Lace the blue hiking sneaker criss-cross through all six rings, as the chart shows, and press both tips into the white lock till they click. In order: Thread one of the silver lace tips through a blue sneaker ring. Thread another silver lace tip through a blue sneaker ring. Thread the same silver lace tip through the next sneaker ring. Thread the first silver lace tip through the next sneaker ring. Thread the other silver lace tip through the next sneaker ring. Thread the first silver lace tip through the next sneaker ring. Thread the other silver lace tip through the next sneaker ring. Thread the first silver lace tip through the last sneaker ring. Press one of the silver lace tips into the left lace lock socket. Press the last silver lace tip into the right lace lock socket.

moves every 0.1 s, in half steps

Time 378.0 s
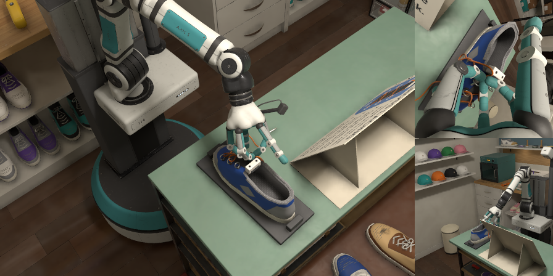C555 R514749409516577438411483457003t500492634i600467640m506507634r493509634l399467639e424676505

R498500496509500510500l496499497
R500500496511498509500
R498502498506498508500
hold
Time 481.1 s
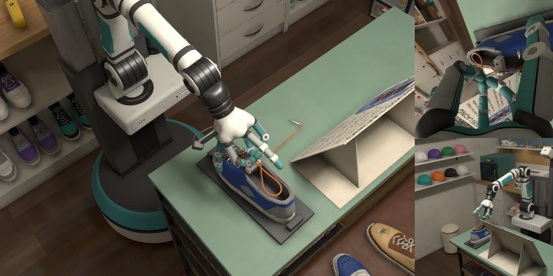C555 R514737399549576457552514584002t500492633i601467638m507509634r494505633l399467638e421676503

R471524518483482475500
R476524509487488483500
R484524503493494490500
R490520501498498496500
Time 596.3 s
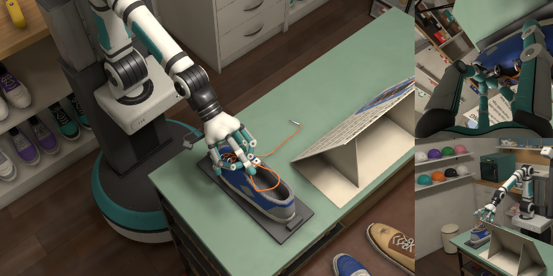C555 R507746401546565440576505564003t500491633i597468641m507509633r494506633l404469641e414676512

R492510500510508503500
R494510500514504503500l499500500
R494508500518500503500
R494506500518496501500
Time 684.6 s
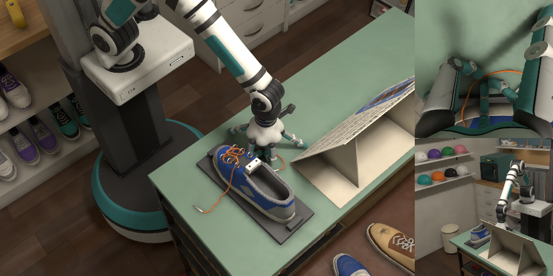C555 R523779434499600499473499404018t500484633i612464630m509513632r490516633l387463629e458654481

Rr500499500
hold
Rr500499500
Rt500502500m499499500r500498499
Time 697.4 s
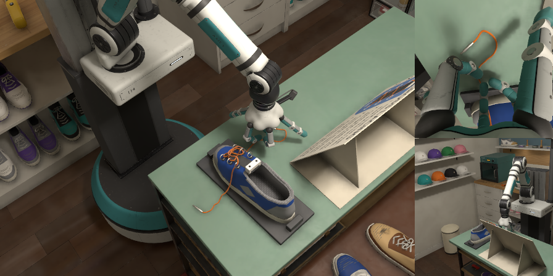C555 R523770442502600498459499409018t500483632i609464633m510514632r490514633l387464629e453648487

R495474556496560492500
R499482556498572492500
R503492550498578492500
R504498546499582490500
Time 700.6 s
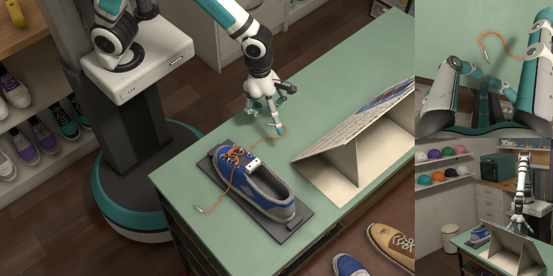C555 R525767463509599489400509497018t500483632i609465632m510514632r490514633l387464629e445642499

hold
hold
hold
hold
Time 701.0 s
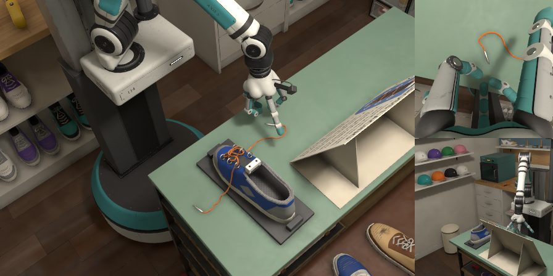C555 R525767463509599489400509497018t500483632i609465632m510514632r490514633l387464629e445642499

hold
hold
hold
hold
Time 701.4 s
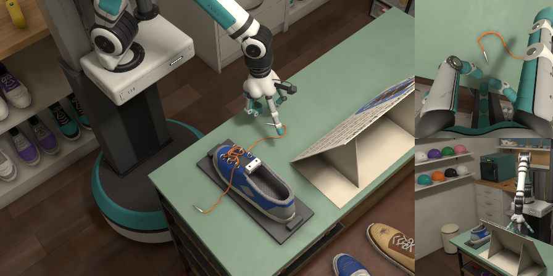C555 R525767463509599489400509497018t500483632i609465632m510514632r490514633l387464629e445642499

hold
hold
hold
hold
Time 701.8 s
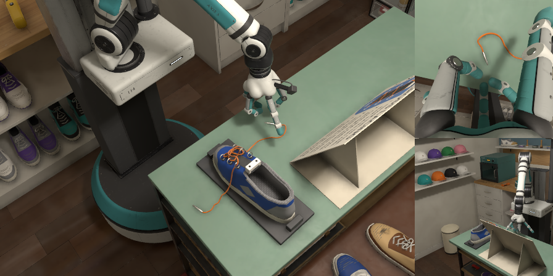C555 R525767463509599489400509497018t500483632i609465632m510514632r490514633l387464629e445642499

hold
hold
hold
hold
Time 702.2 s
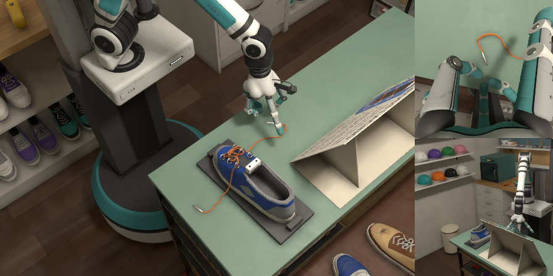C555 R525767463509599489400509497018t500483632i609465632m510514632r490514633l387464629e445642499

hold
hold
hold
hold
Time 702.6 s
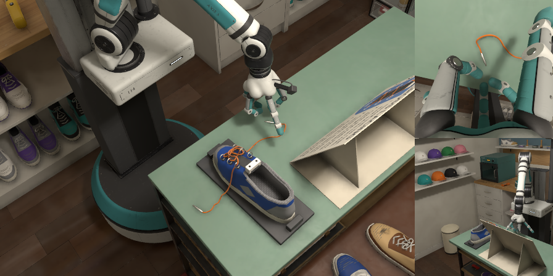C555 R525767463509599489400509497018t500483632i609465632m510514632r490514633l387464629e445642499

hold
hold
hold
hold
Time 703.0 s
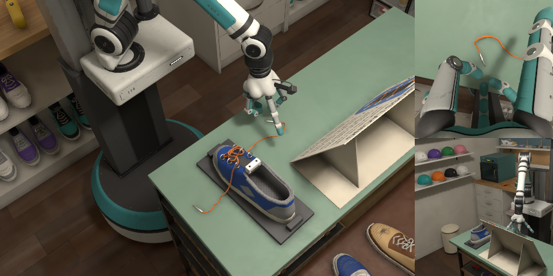C555 R525767463509599489400509497018t500483632i609465632m510514632r490514633l387464629e445642499

hold
hold
hold
hold
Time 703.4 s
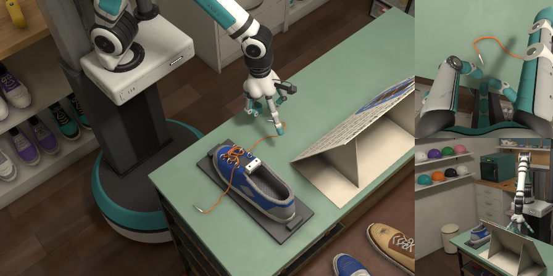C555 R525767463509599489400509497018t500483632i609465632m510514632r490514633l387464629e445642499

hold
R498500496500486502500
R498500492498468504500
R495502488498444506500
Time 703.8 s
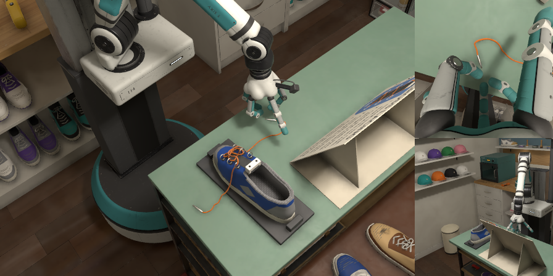C555 R525767462509599490401507485018t500483632i609465632m510514632r490514633l387464629e445642499

R493504484496424508500
R493504482497414510500
R495504482497410510500
R495506482497410510500
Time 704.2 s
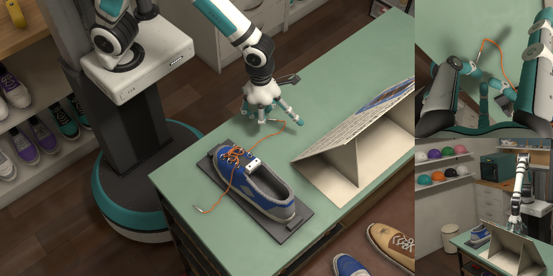C555 R525768458507599492430500429018t500483632i609465632m510514632r490514633l387464629e447643497

R493506482498414508500
R495502486500430506500
R495500490498450504500
R496500494498472502500
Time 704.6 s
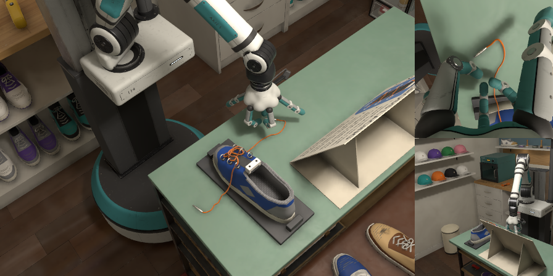C555 R524770455505600495476496403018t500483632i609465632m510514632r490514633l387464629e449644495

hold
R498498500
hold
hold
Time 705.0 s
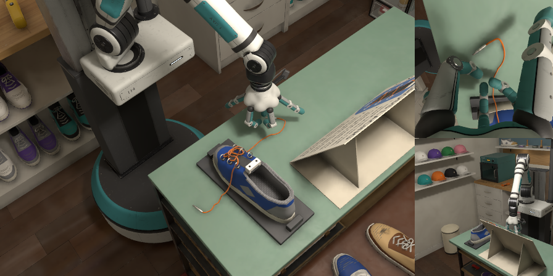C555 R524770455505600495480496402018t500483632i609465632m510514632r490514633l387464629e449644494

hold
hold
hold
hold
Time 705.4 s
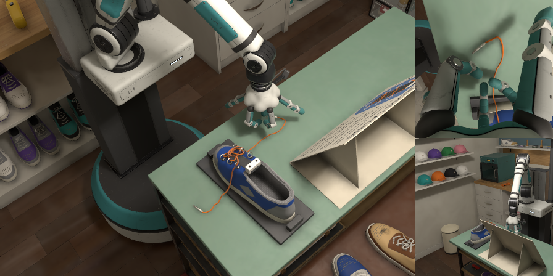C555 R524770455505600495480496402018t500483632i609465632m510514632r490514633l387464629e449644494

hold
hold
hold
hold
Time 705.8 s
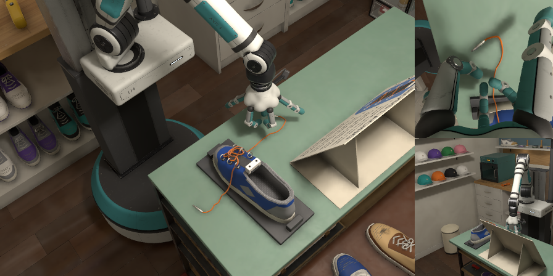C555 R524770455505600495480496402018t500483632i609465632m510514632r490514633l387464629e449644494

hold
hold
hold
hold
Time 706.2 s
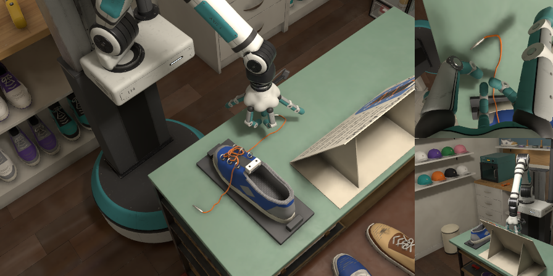C555 R524770455505600495480496402018t500483632i609465632m510514632r490514633l387464629e449644494

R499498512500502500500t500498501m501502501r499502500
R501500524500504500500t500495501m503504501r497504500
R504500536500506500500t500495500m503504500
R504500544502508500500m502503500
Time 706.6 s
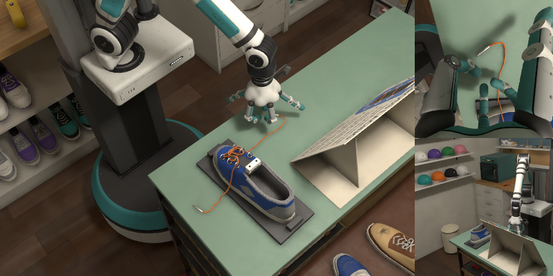C555 R525770461505600494476496403027t500478633i609465632m513517633r488517633l387464629e449644496

R504500540502506498500
R501500528500504498500
R499498514500504500500
R498498504
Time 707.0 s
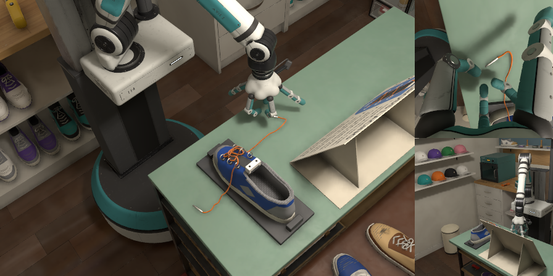C555 R526770466505600495473496404028t500478632i609465632m513518633r487518633l387464629e449643498

hold
hold
hold
hold
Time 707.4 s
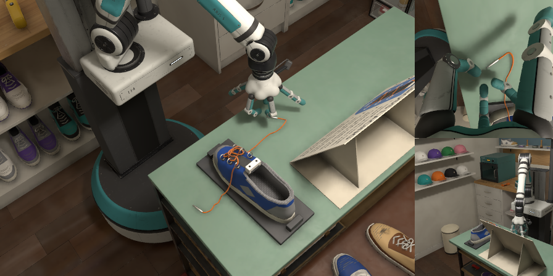C555 R526770466505600495473496404028t500478632i609465632m513518633r487518633l387464629e449644498

hold
hold
hold
hold
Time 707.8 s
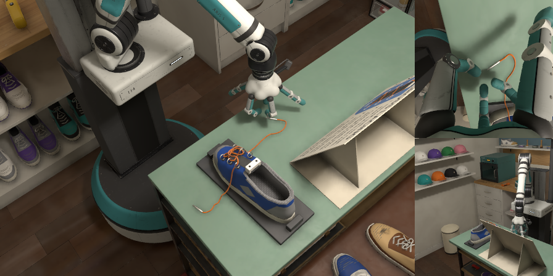C555 R526770466505600495473496404028t500478632i609465632m513518633r487518633l387464629e449644498

hold
hold
hold
hold
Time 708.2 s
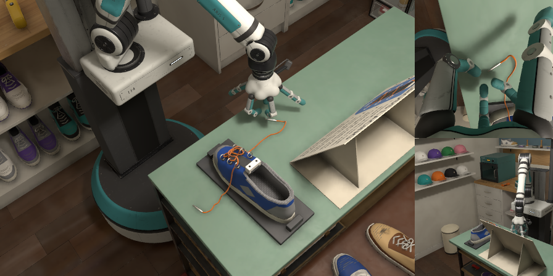C555 R526770466505600495473496404028t500478632i609465632m513518633r487518633l387464629e449644498

hold
hold
R504502496
R509508489502500502500
